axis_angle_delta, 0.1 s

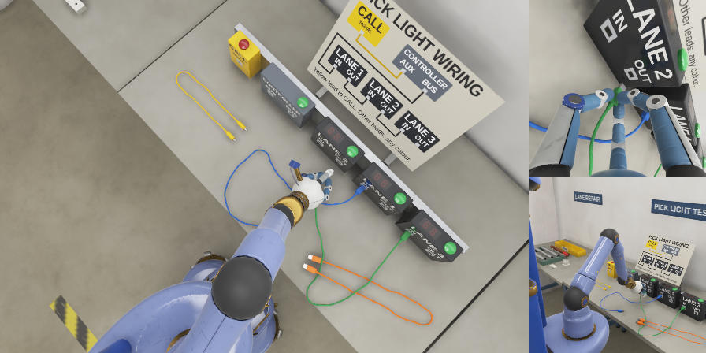R 640 109 64, 76 0 -65, 32 -87 38, 9, tips 0 -15 146, 7 4 142, -12 9 146. Base. Camera 390 88 1143, 11 13 -98, 72 -69 -1

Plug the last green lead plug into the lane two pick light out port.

position: 0.7 0.2 -0.2; rotation: 0.34 -0.64 -0.69 2.2; gripper: 0.0; thumb: 0.0 0.7 -0.3; index: 0.0 0.1 0.1; middle: 0.7 -1.0 -0.5
base: 0.0 0.0 0.0
